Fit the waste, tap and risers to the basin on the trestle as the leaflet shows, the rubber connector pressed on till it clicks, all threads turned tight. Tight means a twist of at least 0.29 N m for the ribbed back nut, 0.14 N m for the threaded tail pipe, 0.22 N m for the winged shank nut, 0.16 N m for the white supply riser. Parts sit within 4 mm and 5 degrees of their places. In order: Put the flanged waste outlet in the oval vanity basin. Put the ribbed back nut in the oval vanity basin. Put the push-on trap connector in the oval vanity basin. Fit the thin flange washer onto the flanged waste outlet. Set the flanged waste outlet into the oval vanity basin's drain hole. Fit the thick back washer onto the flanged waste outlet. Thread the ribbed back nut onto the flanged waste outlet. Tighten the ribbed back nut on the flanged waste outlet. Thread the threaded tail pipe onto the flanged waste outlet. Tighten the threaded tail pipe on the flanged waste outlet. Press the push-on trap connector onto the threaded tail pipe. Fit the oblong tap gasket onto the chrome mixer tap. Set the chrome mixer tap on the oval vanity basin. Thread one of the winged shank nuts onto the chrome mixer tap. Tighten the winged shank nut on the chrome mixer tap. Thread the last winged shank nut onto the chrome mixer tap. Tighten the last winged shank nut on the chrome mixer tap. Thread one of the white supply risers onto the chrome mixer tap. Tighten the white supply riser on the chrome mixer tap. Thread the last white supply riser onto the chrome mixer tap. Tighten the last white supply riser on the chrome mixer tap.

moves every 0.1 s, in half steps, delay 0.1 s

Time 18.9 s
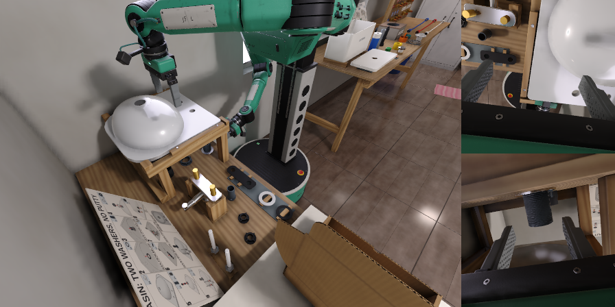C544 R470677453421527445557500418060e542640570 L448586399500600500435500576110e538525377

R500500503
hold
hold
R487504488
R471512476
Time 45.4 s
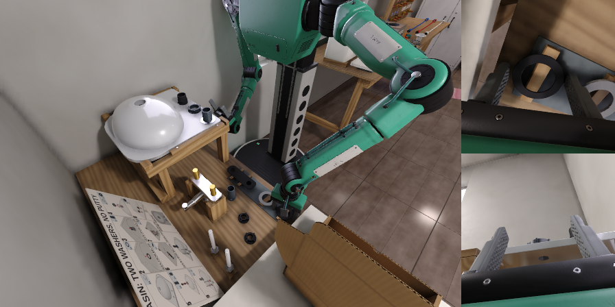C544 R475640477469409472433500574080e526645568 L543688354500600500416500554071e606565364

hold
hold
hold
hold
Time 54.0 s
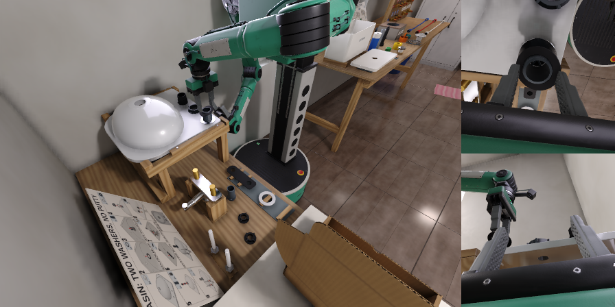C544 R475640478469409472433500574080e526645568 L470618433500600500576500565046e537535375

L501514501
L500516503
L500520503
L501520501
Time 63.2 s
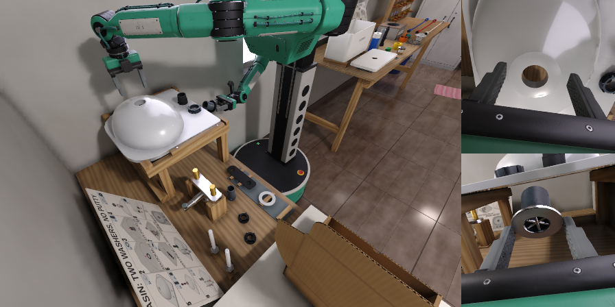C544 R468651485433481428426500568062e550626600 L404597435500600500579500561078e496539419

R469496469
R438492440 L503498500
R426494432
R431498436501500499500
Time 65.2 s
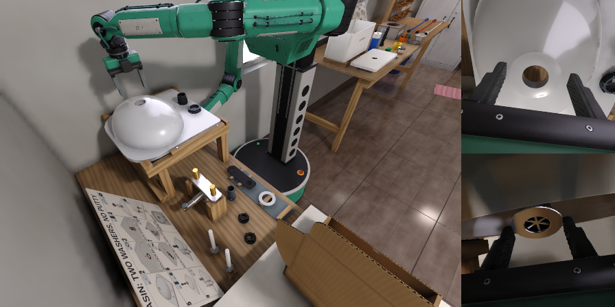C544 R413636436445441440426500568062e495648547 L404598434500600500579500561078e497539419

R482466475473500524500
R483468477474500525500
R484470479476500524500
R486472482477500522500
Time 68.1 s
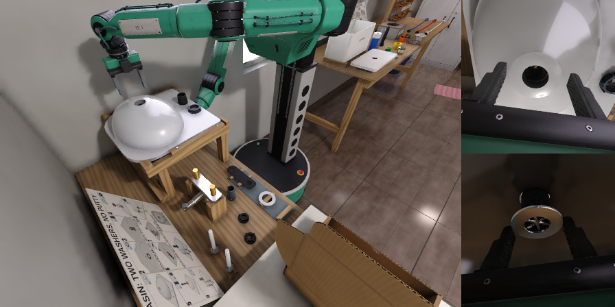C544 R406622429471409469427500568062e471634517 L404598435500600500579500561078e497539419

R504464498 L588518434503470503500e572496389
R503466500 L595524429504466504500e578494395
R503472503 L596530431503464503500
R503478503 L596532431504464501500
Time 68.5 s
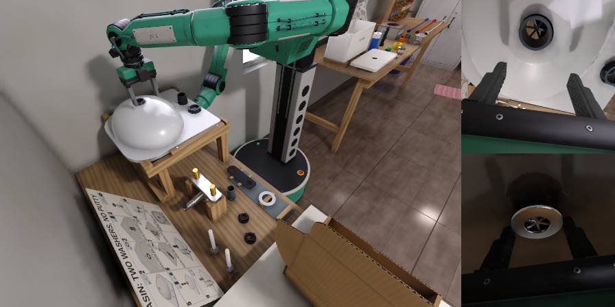C544 R406615428471409469427500568062e473636520 L421602422497600501564501577078e512537396

R501482501 L596532434503462500500e586508424
R501486501 L598534435501458501500e585504434
L599538439500452500500e582508443
L601542443500448497500e580510451
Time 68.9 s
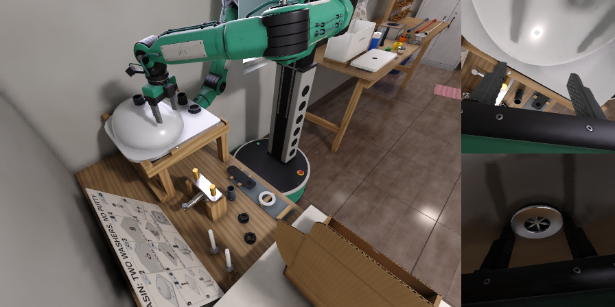C544 R406612428471410469427500568062e473637521 L442610407495600501539501592078e532538378

L600546453500442494500
L602552460501436493500
L600558465501440493500
L599562466501446493500e570526474
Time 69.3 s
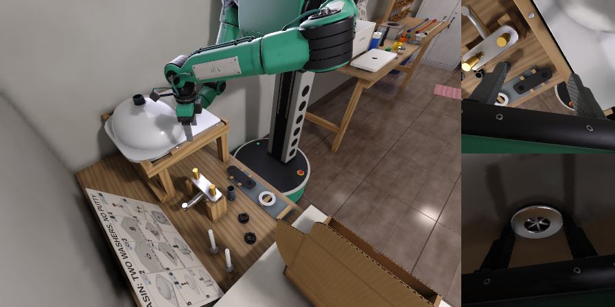C544 R406612429471410469427500568062e473637521 L464621395498600500495500600078e551540368

L595566468501454496500e568524479
L592568468500460497500e569528481
L591568469500466497500e566528487
L589570468500470500500
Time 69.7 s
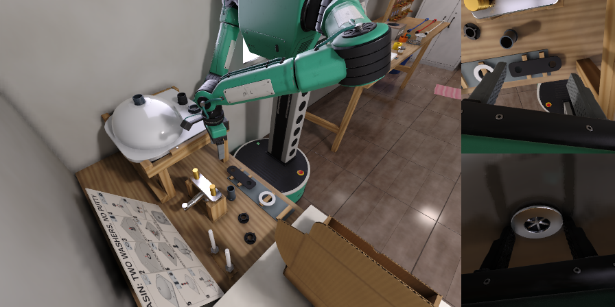C544 R407612429471410469427500568062e473636521 L485636387501600500459500591078e567546363

L589572468500474500500
L588570467500476500500
L586572468499476501500
L586572468499478501500e558524502
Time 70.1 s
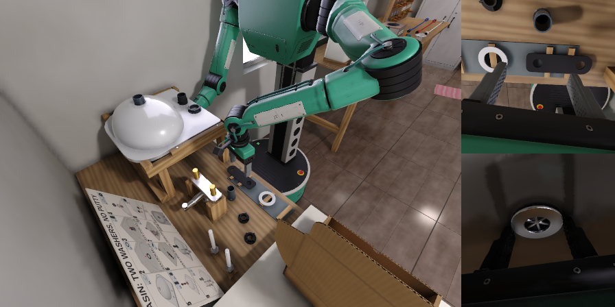C544 R407612429471410469427500568062e473637521 L505652380501600501440500580078e584553361

L585574469500480500500
L575572471497480500500
L561564478497484500500
L545552484500488500500
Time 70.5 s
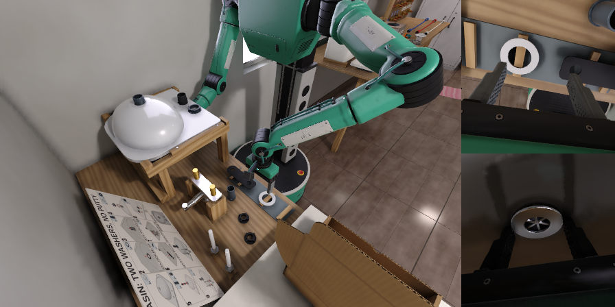C544 R407612429471410469427500568062e473637521 L523670372500600500428500569078e597559362

L524528495
L508506500
hold
hold
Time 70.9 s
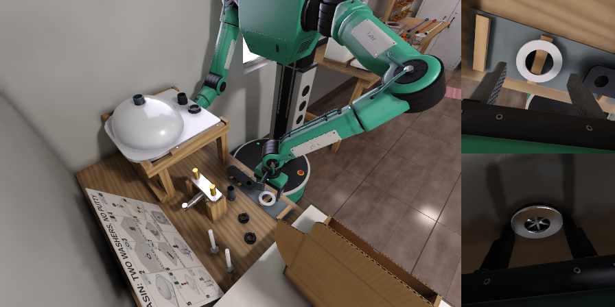C544 R407612429471410469427500568062e473637521 L529677370500600500424500565078e600562362

hold
hold
hold
L499496504
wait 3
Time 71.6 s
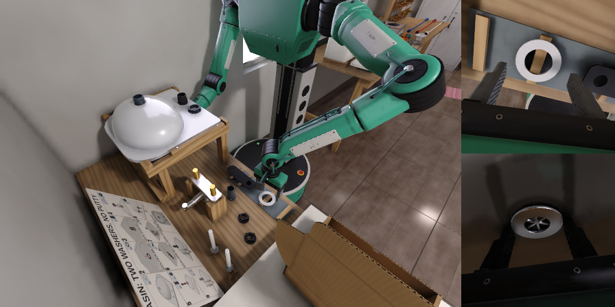C544 R407612429471410469427500568062e473637521 L529677370500600500424500565078e600562362

R501492501 L500512500
R501490501 L500526500
L499532501
L501532501e477518501
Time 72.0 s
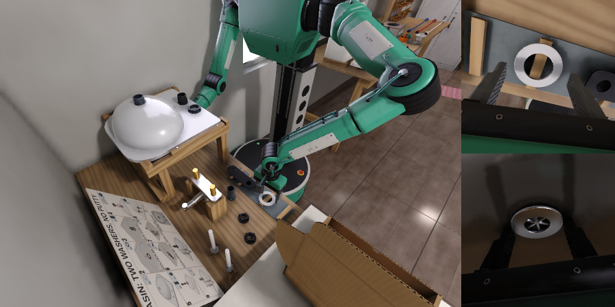C544 R407612428471410468427500568062e473637521 L529681370500600500424500565078e599563362

L501530501e477516501
L502524504499500501500e483512501
L500510503
L501500501
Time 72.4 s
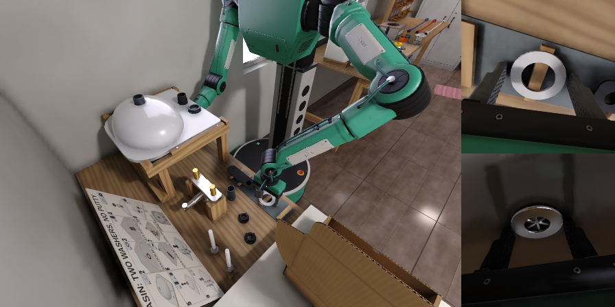C544 R407612428471410468427500568062e473637522 L529687370500600500424500565078e595567363

hold
hold
L500498503500500500480
hold
hold
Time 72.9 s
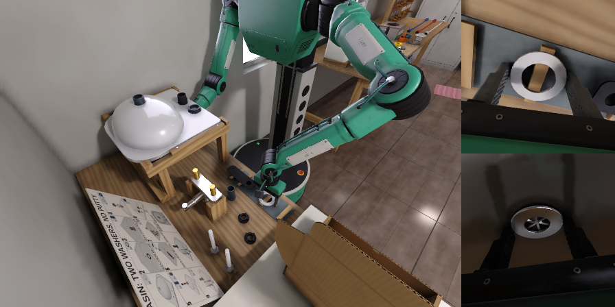C544 R407612428471410468427500568062e473637522 L529688370500600500424500565072e595567363

L501496501
hold
hold
hold
L479456514499498499500
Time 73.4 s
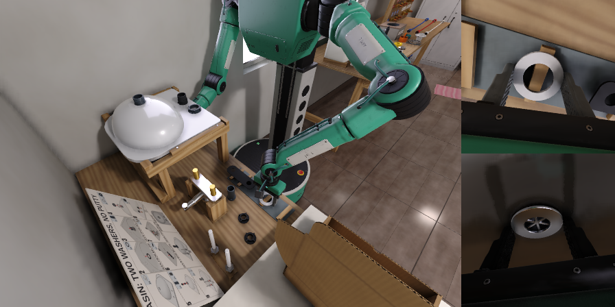C544 R407612428471410468427500568062e473637522 L529687369500600500424500565059e595567363

L454414526
R500488503 L429396538500498500500e469464493
L414396549501496499500e446466494
L406394552501496499500e433466496
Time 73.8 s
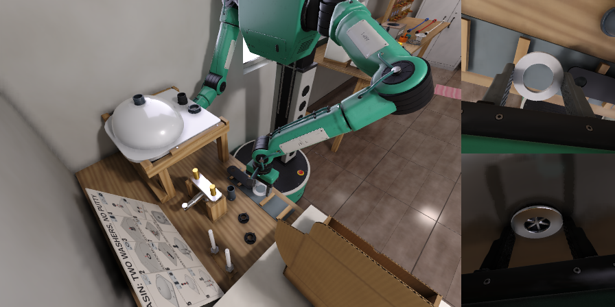C544 R407612428471410468427500568062e473637522 L519673374500600500423500564059e592561362

L405398554501496499500e425466499
L405398554e418466504
L405398554500498500500e414462508
L403398552e414460511
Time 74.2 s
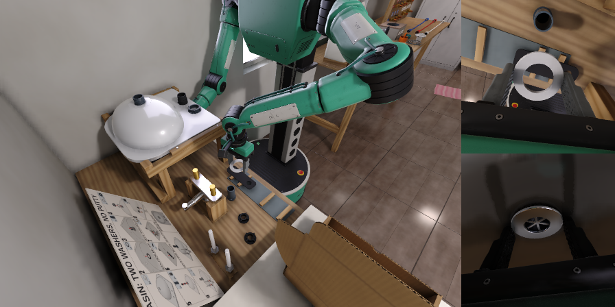C544 R407612428471410469427500568062e473636521 L498650385501600501422501562059e577553361

L405400551501500499500e413462518
L403400549e410464524
L400400550501502501500e409460531
L399402551501506501500
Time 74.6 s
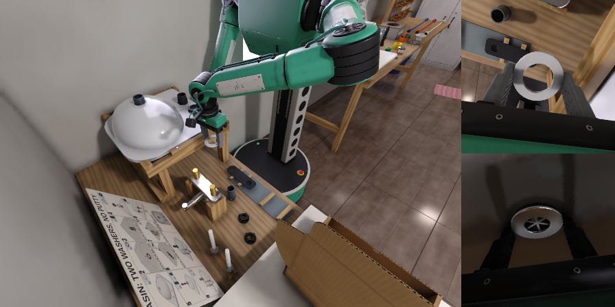C544 R407612428471410469427500568062e473636521 L476628396502600501421501562059e558544365

L398406553500506500500
L392414556500504500500
L388424560500504500500e397476565
L385438563499504501500e393478578
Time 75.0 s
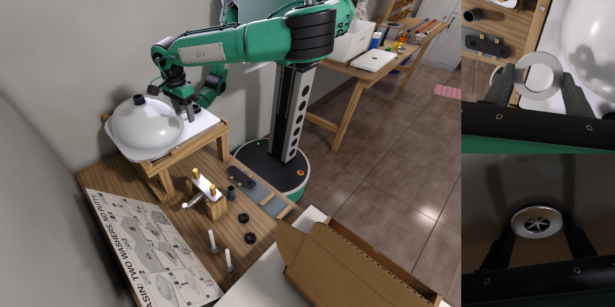C544 R407612428471410469427500568062e474638522 L452607407502600502424500565059e537536375

L380450569497502503500e391488592
L380468572497500503500e394504604
L385482569497498503500e400516612
L406504558496498504500e421526601
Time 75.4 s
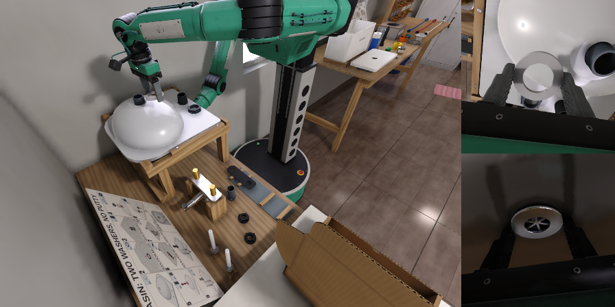C544 R407612428471410469427500568062e474637522 L425596422502600501425501566059e514532395

L434520542e444530582
L468516520
L494506503
L504500496
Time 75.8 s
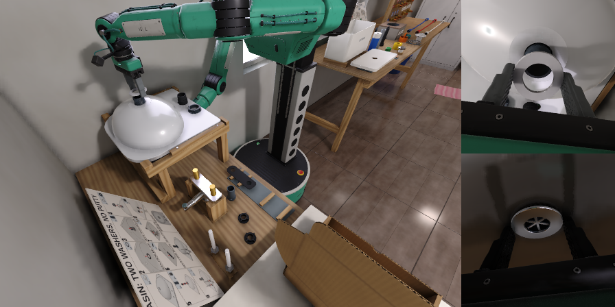C544 R407612429471410469427500568062e474637522 L409599432501600500424501565059e500537412

hold
hold
L503504497
L503508494
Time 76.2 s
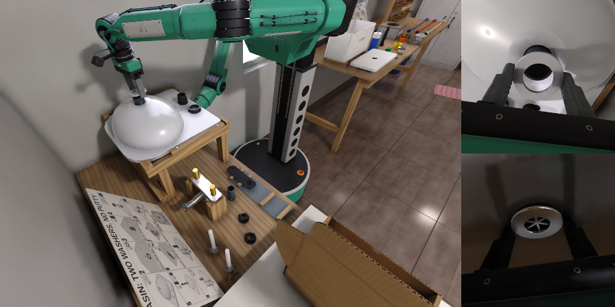C544 R407612429471410469427500568062e473637522 L409599431500600500424500565059e500537412

L503508494
L503506497
L503502500
hold
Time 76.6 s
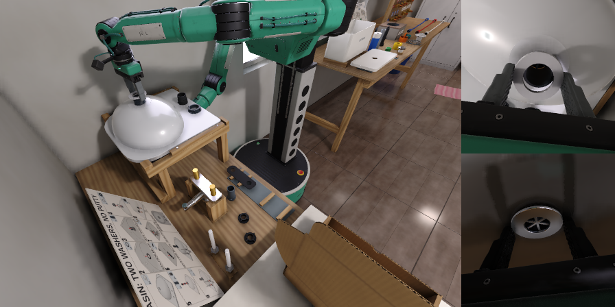C544 R407612429471410469427500568062e473637522 L409601430500600500424500565059e500538412

L504498501
hold
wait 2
L507496501
L508496500
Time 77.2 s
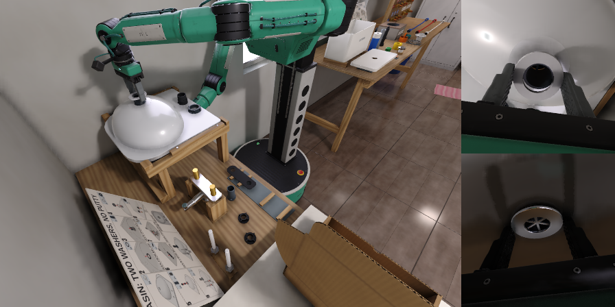C544 R407612429471410469427500568062e473637522 L409602429500600500424500565059e500539412

hold
hold
hold
L502498504
L499500504
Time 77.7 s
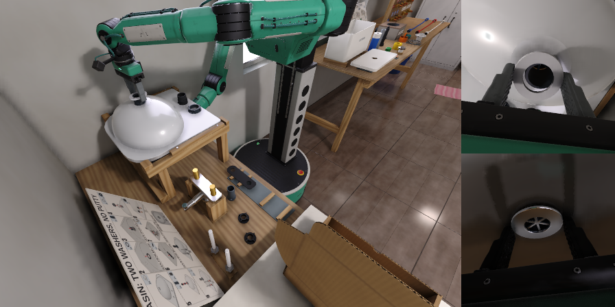C544 R407612429471410469427500568062e473637522 L409602429500600500424500565059e501538411

L499502504
L503502503
hold
hold
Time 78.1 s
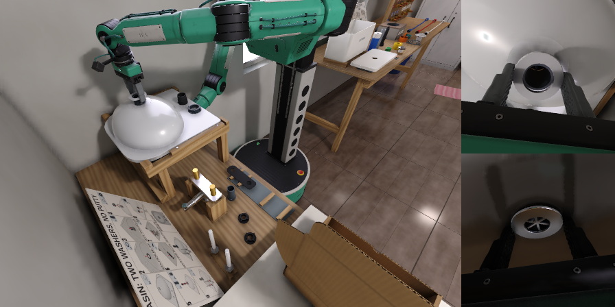C544 R407612429471410469427500568062e473637522 L408602430500600500424500565059e500539412

L504498501500500500504
hold
L504500501
hold
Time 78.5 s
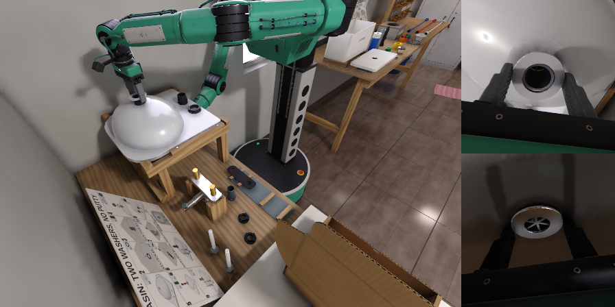C544 R407612429471410469427500568062e473637522 L408602430500600500424500565063e500539412

L504500501
L504500501
L504500501
L504502501
